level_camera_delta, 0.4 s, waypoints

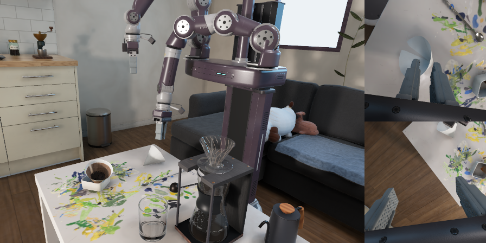R -220 139 1147, 1 100 0, 21 0 -98, 94. L -78 425 1046, -6 97 -23, -43 -23 -87, 20. Camera 1108, 2 31 95, 100 -5 0

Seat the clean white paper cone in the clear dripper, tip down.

R500500500 L492498513470514508500
